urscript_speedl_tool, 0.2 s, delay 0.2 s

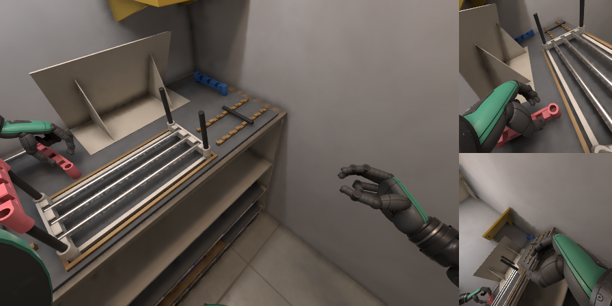R 238 357 251, -95 0 33, 33 0 95, 27, tips 15 26 124, 24 68 126, 6 68 126, -10 40 66, -21 40 59. L -487 424 398, 17 98 -12, -54 -1 -84, 34, tips 15 -22 124, 23 -71 125, 7 -71 125, -10 -40 66, -22 -39 60. Base. Head 14 43. Camera 501, -1 73 69, 100 2 0

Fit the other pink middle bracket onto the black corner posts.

speedl(in_tool([0.000, 0.000, 0.000, 0.00, 0.00, 0.00]), a=5) # right
rq_move(182) # right
set_thumb([0.000, 0.000, 0.000]) # right
set_index([0.000, 0.000, 0.000]) # right
set_middle([0.000, 0.000, 0.000]) # right
set_ring([0.000, 0.000, 0.000]) # right
set_little([0.000, 0.000, 0.000]) # right
speedl(in_tool([-0.055, 0.008, 0.055, 0.00, 0.00, 0.00]), a=5) # left
rq_move(164) # left
set_thumb([0.000, 0.000, 0.000]) # left
set_index([0.000, 0.000, 0.000]) # left
set_middle([0.000, 0.000, 0.000]) # left
set_ring([0.000, 0.000, 0.000]) # left
set_little([0.000, 0.000, 0.000]) # left
set_base([0.000, 0.000, 0.00])
set_head([0.00, 0.00])
